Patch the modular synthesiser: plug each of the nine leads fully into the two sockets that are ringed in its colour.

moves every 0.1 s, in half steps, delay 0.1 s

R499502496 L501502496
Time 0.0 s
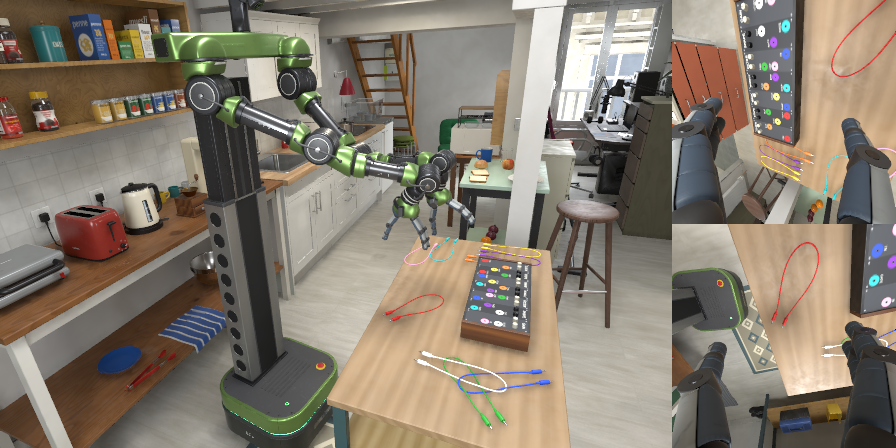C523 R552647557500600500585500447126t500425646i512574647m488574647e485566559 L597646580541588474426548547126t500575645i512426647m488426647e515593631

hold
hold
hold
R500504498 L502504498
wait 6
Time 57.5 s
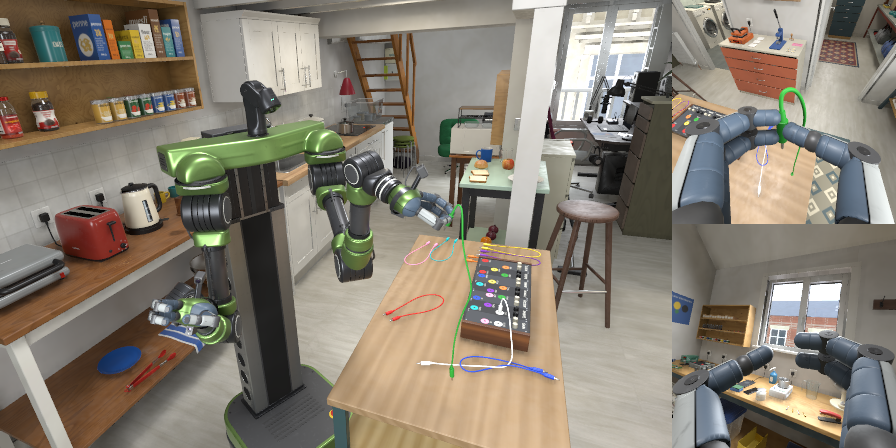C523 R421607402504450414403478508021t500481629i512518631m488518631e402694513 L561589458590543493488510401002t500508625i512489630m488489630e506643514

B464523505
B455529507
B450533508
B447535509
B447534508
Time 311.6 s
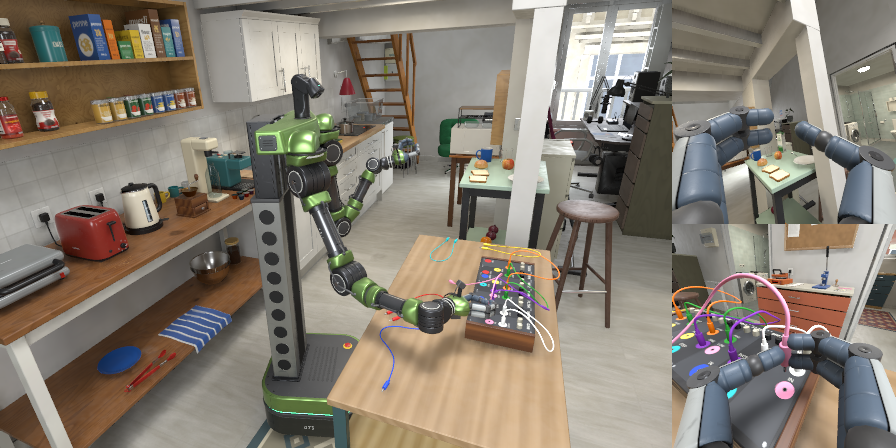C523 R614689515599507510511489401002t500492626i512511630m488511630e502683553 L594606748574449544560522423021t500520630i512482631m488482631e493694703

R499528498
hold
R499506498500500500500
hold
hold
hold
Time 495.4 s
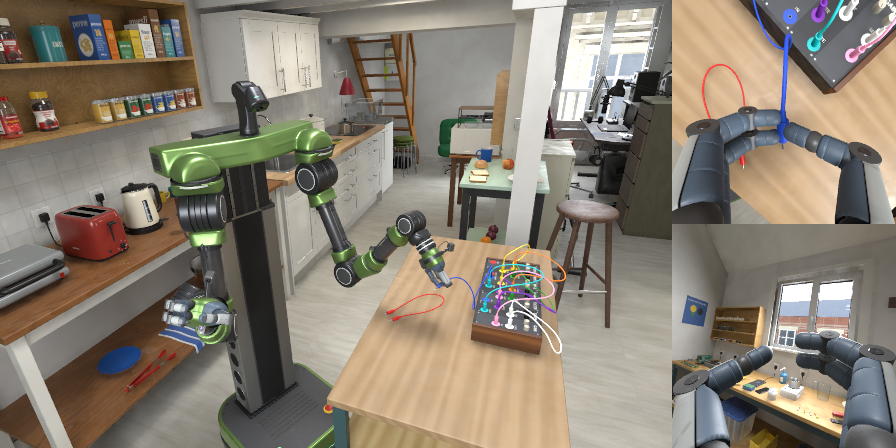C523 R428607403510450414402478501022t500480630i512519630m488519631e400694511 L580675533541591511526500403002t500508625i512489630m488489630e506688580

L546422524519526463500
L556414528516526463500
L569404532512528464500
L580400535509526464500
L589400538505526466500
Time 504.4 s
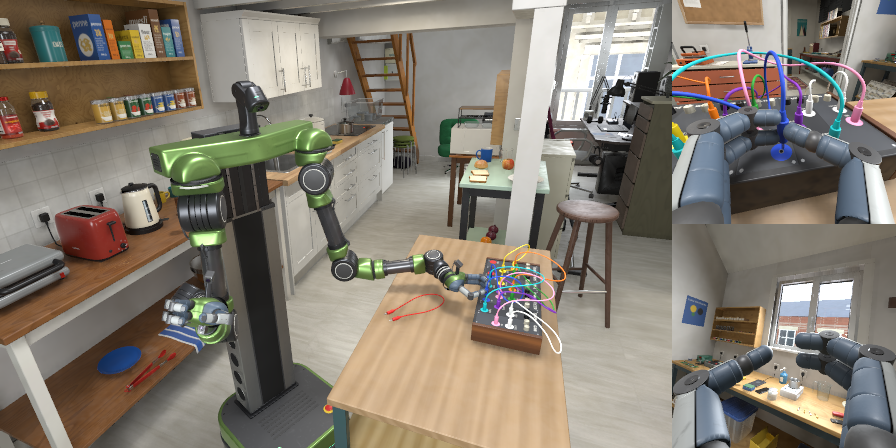C523 R428607403510450414402478501022t500480630i512519630m488519631e400694511 L621694544582505444443510418002t500508625i512489630m488489630e500692599

L508512497
L507514496
L506516497
L503516500
hold
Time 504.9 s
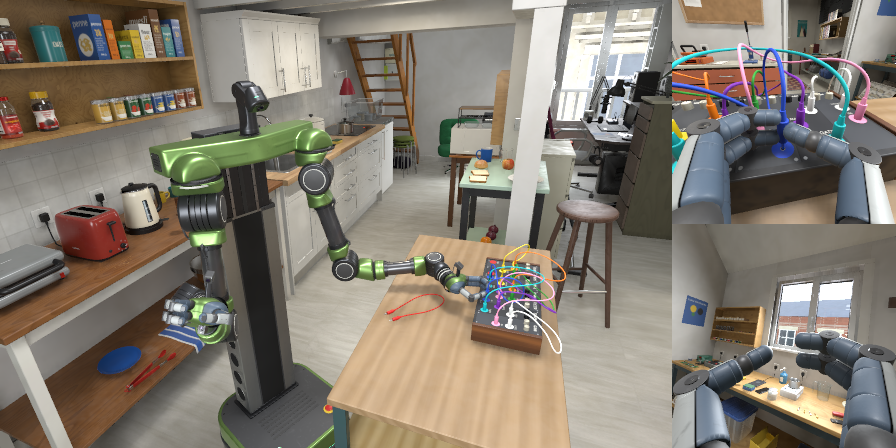C523 R428607403510450414402478501022t500480630i512519630m488519631e400694511 L622695544583505444444510418002t500508625i512489630m488489630e501692599

hold
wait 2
L503512500
L503516500
L503518500
L503520500
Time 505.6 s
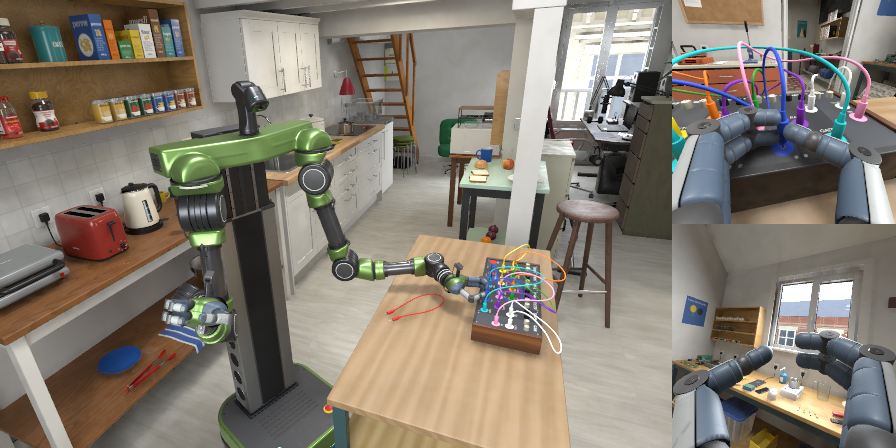C523 R428607403510450414402478501022t500480630i512519630m488519631e400694511 L622696544583505444444510418002t500508625i512489630m488489630e501692599

hold
hold
hold
hold
L501516501
L500520500
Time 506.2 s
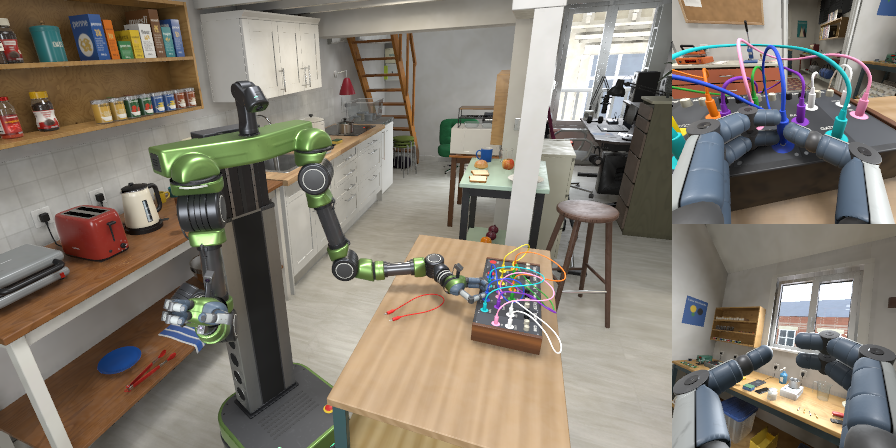C523 R428607403510450414402478501022t500480630i512519630m488519631e400694511 L622697544583505444444510418002t500508625i512489630m488489630e501692598

L499524501
L499528501
L499532501
L499536501
L499540501
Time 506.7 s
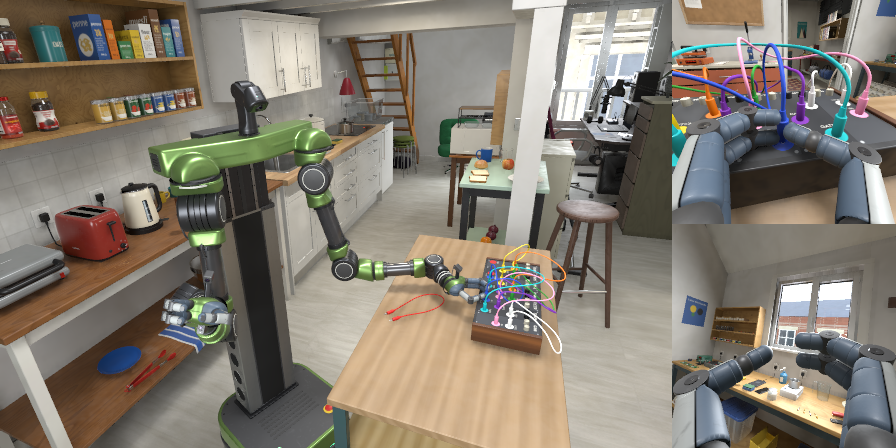C523 R428607403510450414402478501022t500480630i512519630m488519631e400694511 L622698544583504444444510418002t500508625i512489630m488489630e501692599

L497538503
L497542503
L497546503
L496552502
L506508500500500500500
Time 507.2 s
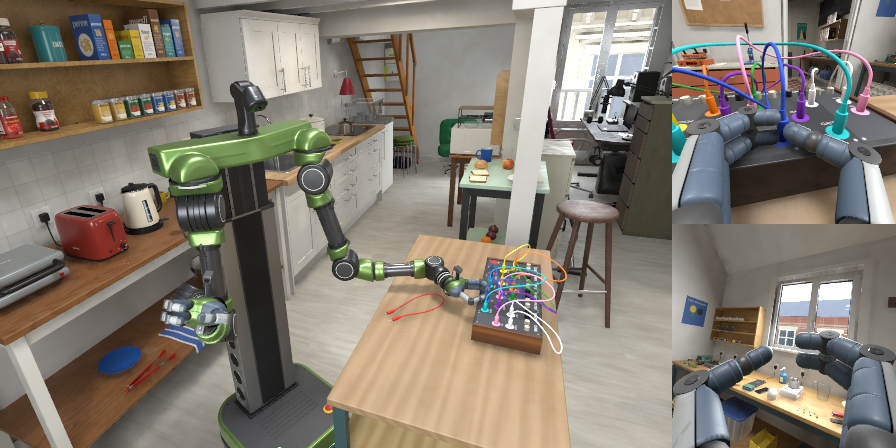C523 R427607403510450414402478501022t500480630i512519630m488519631e400694511 L622698544583503444444511418002t500508626i512489630m488489631e502692598

hold
hold
hold
hold
hold
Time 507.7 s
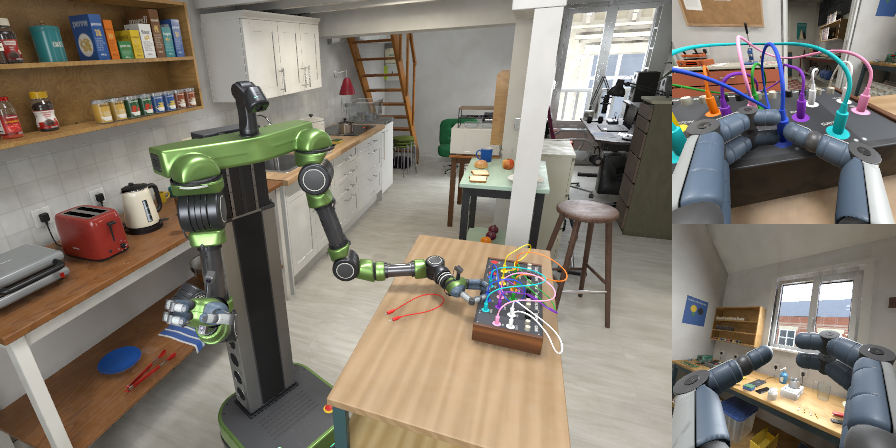C523 R428607403510450414402478501022t500480630i512519630m488519631e400694511 L623698544583503444444511418002t500508626i512489630m488489630e502692598

L499508501
L496508504
L493508504
L489508506
L486508506
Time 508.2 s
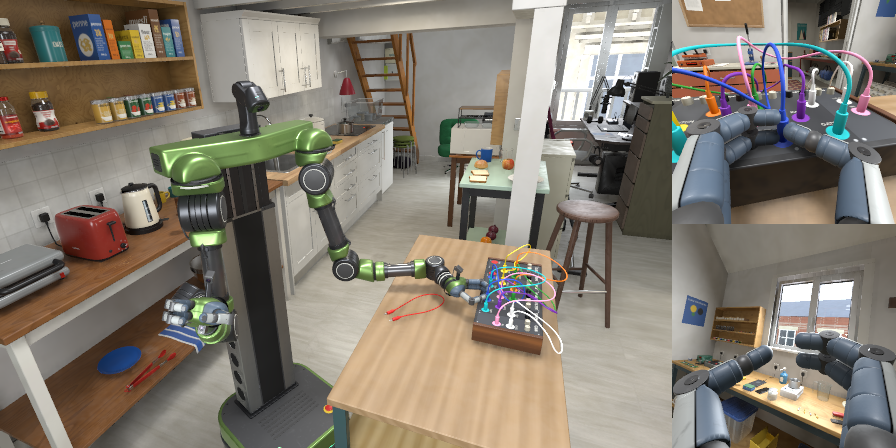C523 R428607403510450414402478501022t500480630i512519630m488519631e400694511 L623698544583503444444511418002t500508626i512489630m488489631e501692599

L483508509t500482486i500518488
L482508510
L503502500500500500500
hold
hold
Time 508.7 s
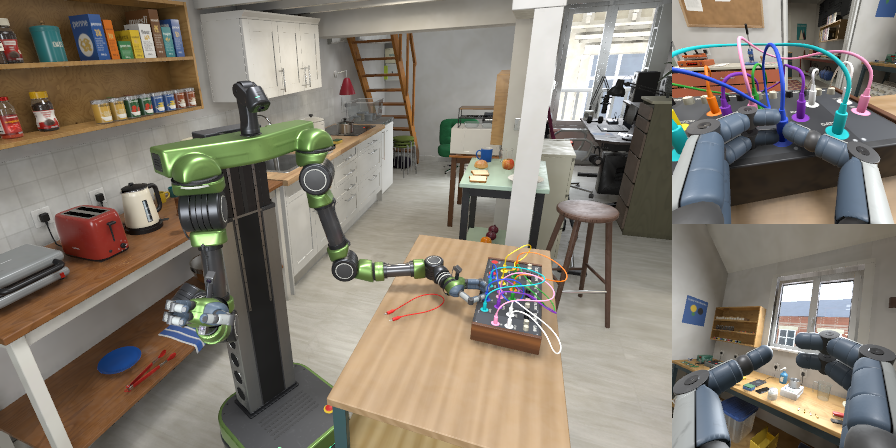C523 R428607403510450414402478501022t500480630i512519630m488519631e400694511 L622698544583503444444511418002t500508626i512489631m488489631e501692599

hold
hold
hold
Lt500484488i500517489m500518489
Lt500494495i500508494m500508494
Lt500507501i500497498m500497498
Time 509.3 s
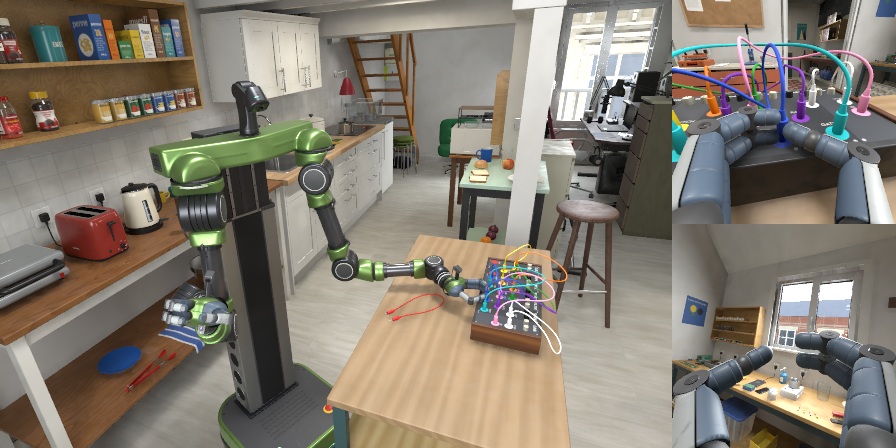C523 R428607403510450414402478501022t500480630i512519630m488519631e400694511 L622698544583503444444511418002t500508626i512489631m488489631e501692599

Lt500512503i500493500m500492500
Lt500512504i500492500m500491500
Lm500494501
Lt500502501i500498500m500498500
hold
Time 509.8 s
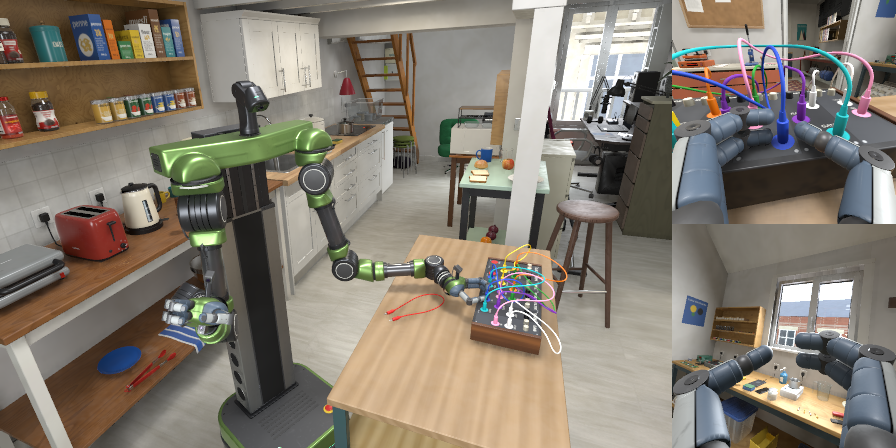C523 R428607403510450414402478501022t500480630i512519630m488519631e400694511 L622698544583503444444511418022t500520630i512481630m488481630e501692599

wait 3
L479502516
L457496531
L441482541500498506500
L443466539499494513500
L450456529498488523500
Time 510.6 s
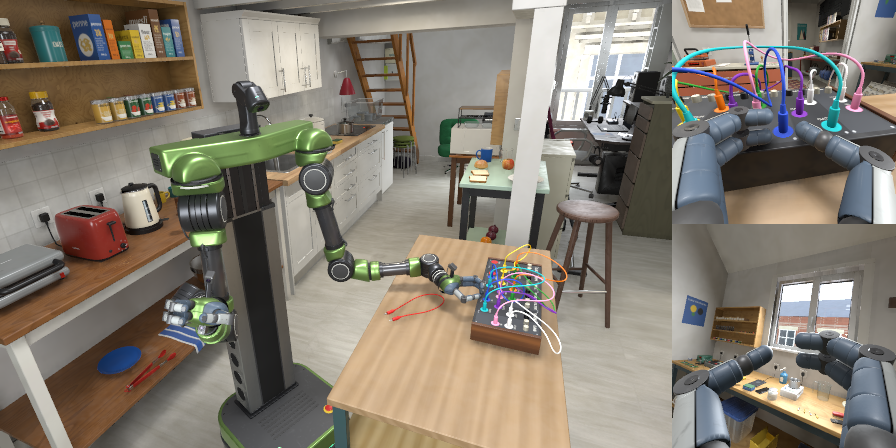C523 R428607403510450414402478501022t500480630i512519630m488519631e400694511 L616696549583504444444510418022t500520630i512481630m488481630e492694600

L454456519496482533500
L451470511497478538500
L444488504497476541500
L439504503497476544500
L436512500497476544500
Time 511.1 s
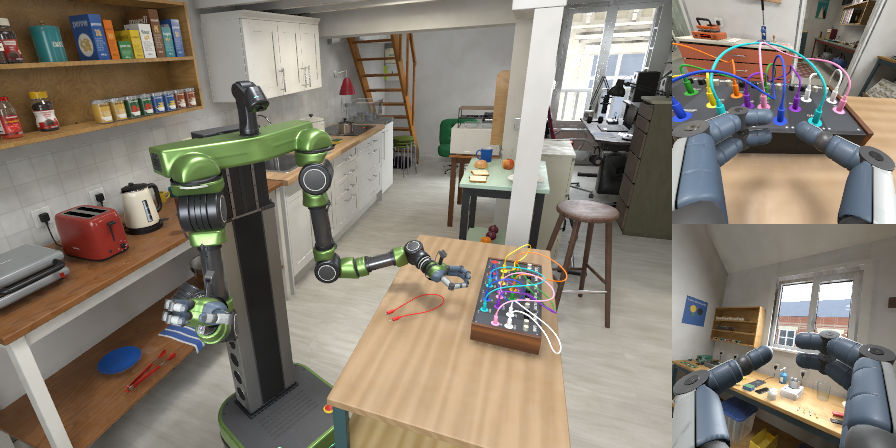C523 R428607403510450414402478501022t500480630i512519630m488519631e400694511 L605690552586523455455497411022t500520630i512481630m488481630e480695601

L436514500497476544500
L436516500495476543500
L438516501495476545500
L438516501495478545500
L438516501495478545500
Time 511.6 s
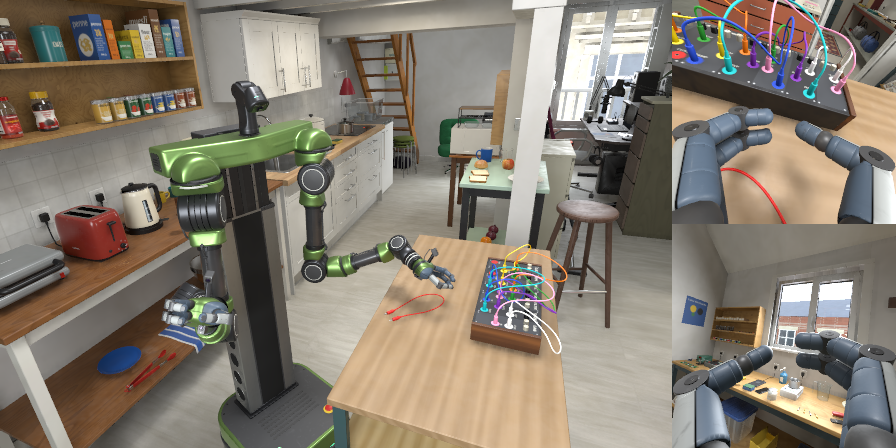C523 R428607403510450414402478501022t500480630i512519630m488519631e400694511 L591692553582549469474483405022t500520630i512481630m488481630e469694603

L438516501497476544500
L436518500497476544500
L438516499497476544500
L439516500497476544500
L439516500497476544500
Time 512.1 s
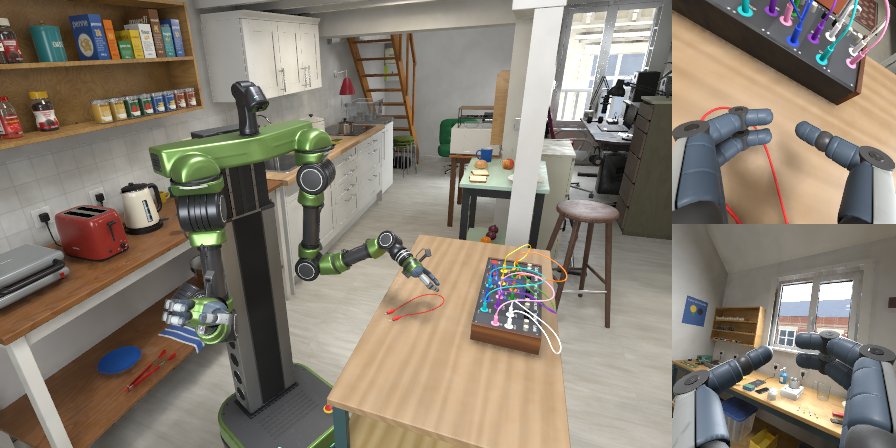C523 R428607403510450414402478501022t500480630i512519630m488519631e400694511 L577695553567571479496476403022t500520630i512481630m488481630e465694605

L439518500495476545500
L441518501495476545500
L439518503497476547500
L439518503498476545500
L441518501498476545500
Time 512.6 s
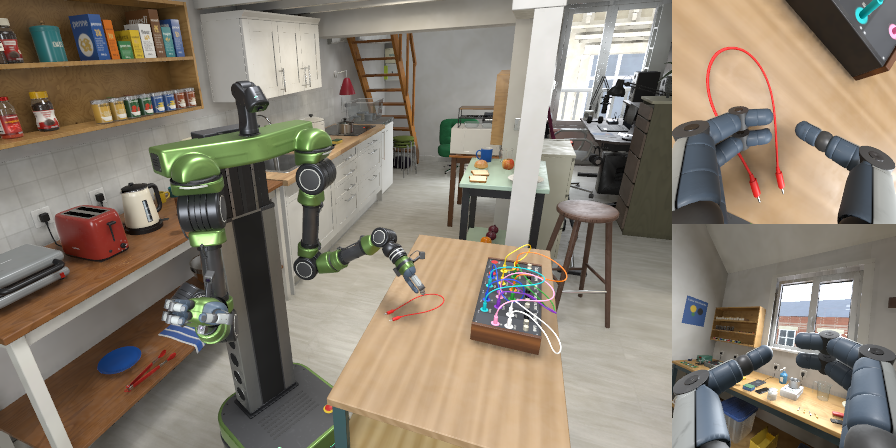C523 R428607403510450414402478501022t500480630i512519630m488519631e400694511 L564699554545588487520476405022t500520630i512481630m488481630e465694606

L441518501497476544500
L441516501495478545500
L439518503495478545500
L439518503497476544500
L441520501498476545500
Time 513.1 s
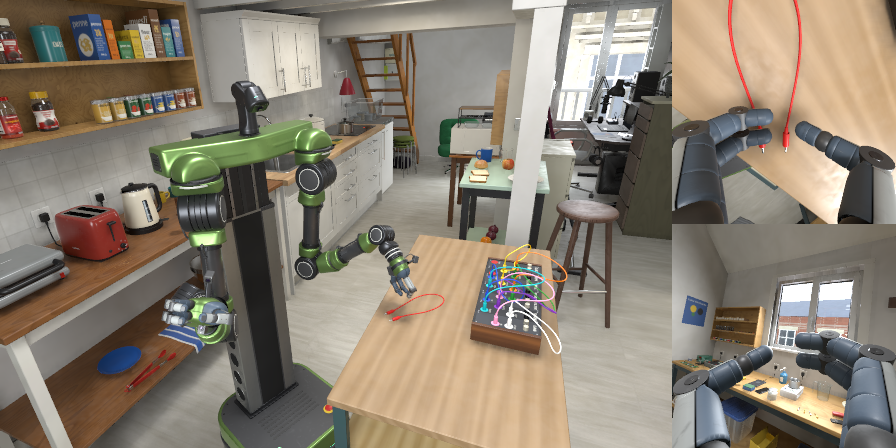C523 R428607403510450414402478501022t500480630i512519630m488519631e400694511 L551702554518598489541483410022t500520630i512481630m488481630e466694606

L449528501498478542500
L459536499498480540500
L475548501498486528500
L486552500499490518500
L496542502
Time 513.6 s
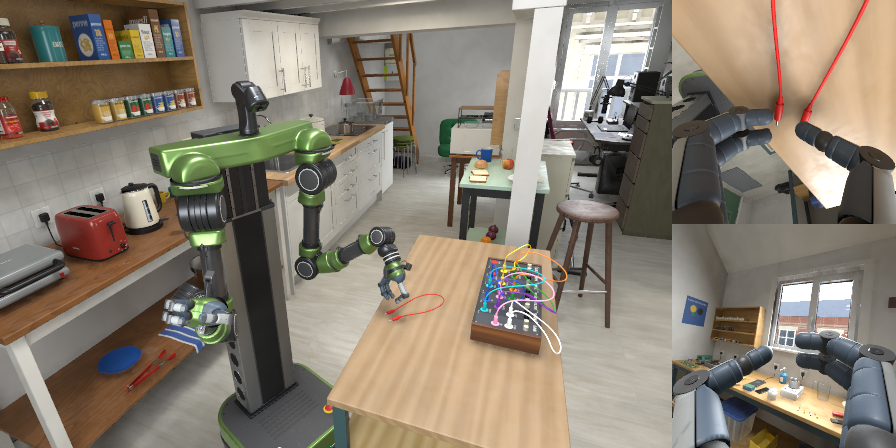C523 R428607403510450414402478501022t500480630i512519630m488519631e400694511 L541708554493599489556495418022t500520630i512481630m488481630e465694607

hold
hold
hold
hold
hold
hold
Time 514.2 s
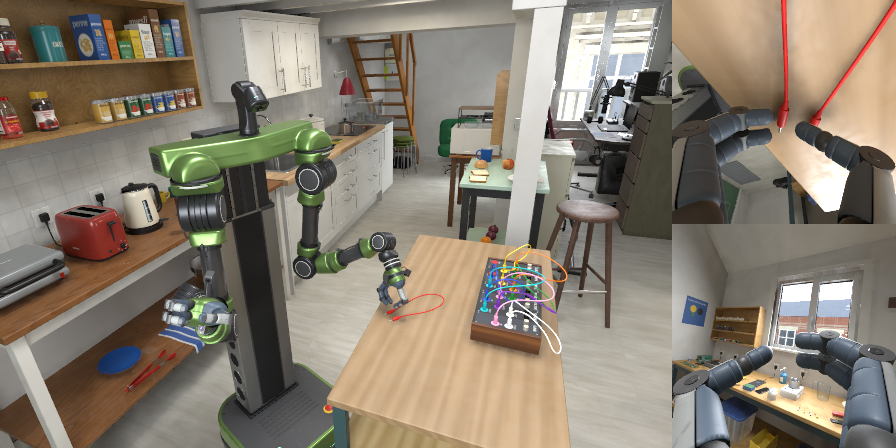C523 R428607403510450414402478501022t500480630i512519630m488519631e400694511 L540712554491599489558496418022t500520630i512481630m488481630e464694607

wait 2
L501506499500502500500
L500510497500504500500
L498514496499506501500
L498516496499506501500
L500516497500506500500
L501518499500506500500
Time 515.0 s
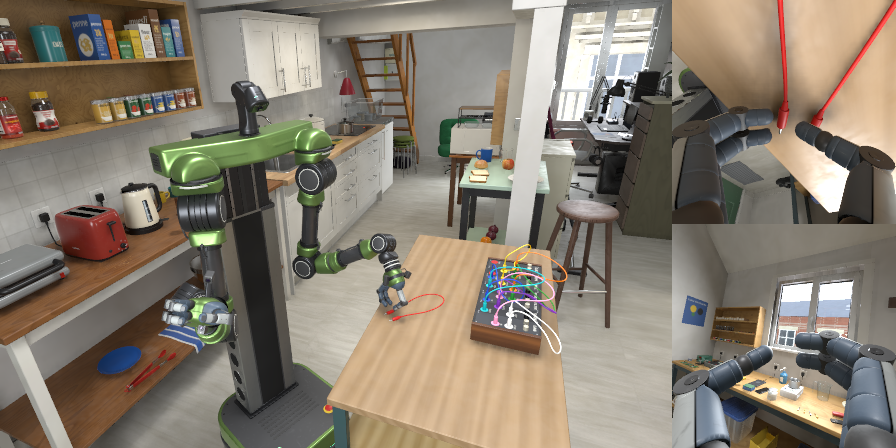C523 R428607403510450414402478501022t500480630i512519630m488519631e400694511 L540713554491599489555496417022t500520630i512481630m488481630e464693608

L501518499500506500500
L501518499500506500500
L503518500
L503518500
L503518500
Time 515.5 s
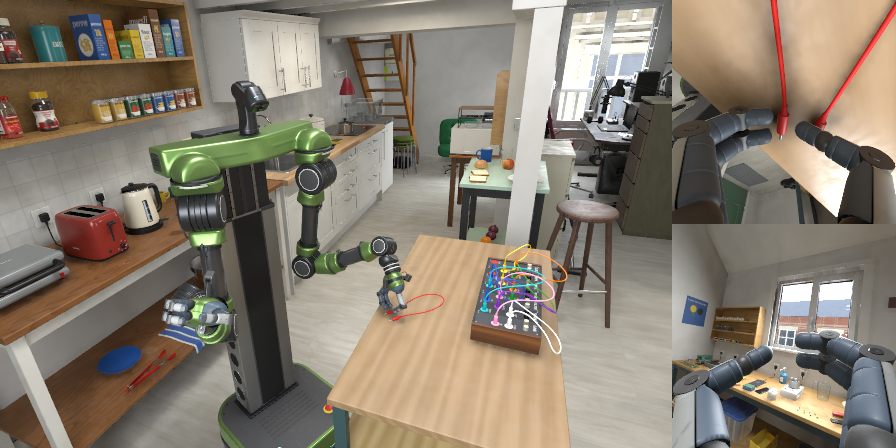C523 R428607403510450414402478501022t500480630i512519630m488519631e400694511 L540716554490599489552496415022t500520630i512481630m488481630e463693608

L503518500
L503518500
L503518500
L503518500
L503502500i500500501
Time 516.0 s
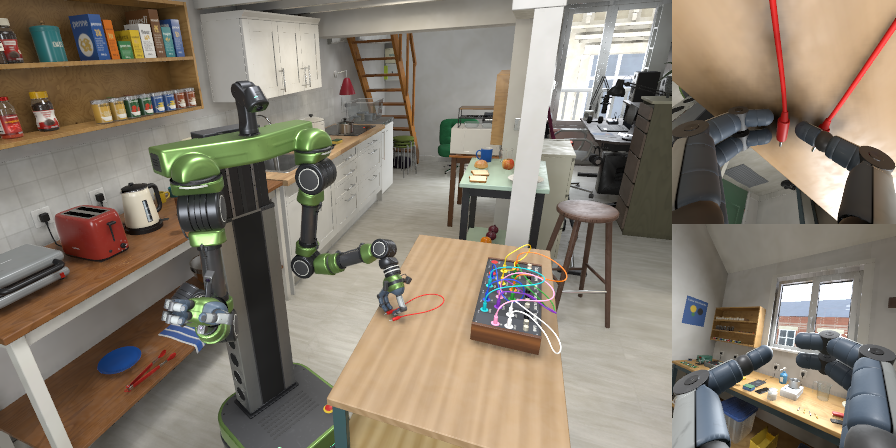C523 R428607403510450414402478501022t500480630i512519630m488519631e400694511 L540718553491599489552495415021t500520629i512481629m488481630e462693608

Li500500502
L503502500
Li500500502
hold
hold
L503508500
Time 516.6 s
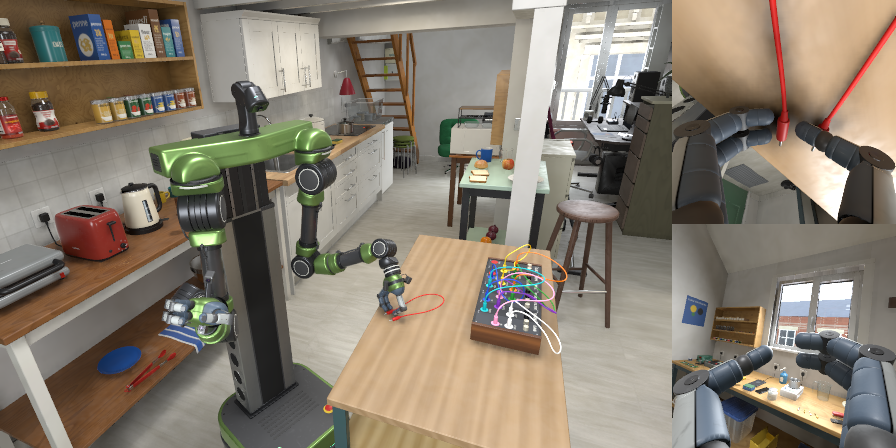C523 R428607403510450414402478501022t500480630i512519630m488519631e400694511 L540718554491599489552496415021t500520630i512482630m488481630e462693608

L503510500i500499501
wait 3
Lt500495500i500504501m500505500
hold
Lt500495500i500504501m500505500
Lt500495500i500504501m500505500
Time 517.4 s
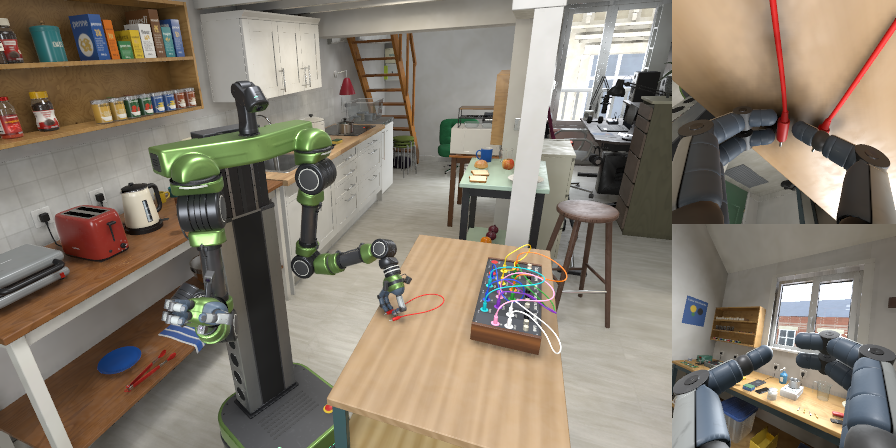C523 R428607403510450414402478501022t500480630i512519630m488519631e400694511 L540718554491599489552496415013t500515629i512486630m488485630e462693608

Lt500495500i500504501m500505500
Lt500495500i500504501m500505500
Lt500501500i500504501m500499500
Lt500492494i500505497m500506496
Lt500483487i500511493m500513492
